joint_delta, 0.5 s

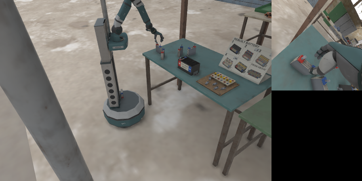R joints -17 26 131 -15 -8, 501 149 978, 3 -7 -100, 92 40 0, 46, tips 15 16 124, 21 77 125, 4 77 125. Torso joints 730. Base. Camera 293 -1965 1919, -4 79 -61, 100 -1 -9

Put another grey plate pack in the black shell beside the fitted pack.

R496512499487501500t500500500m500500500 B500500500
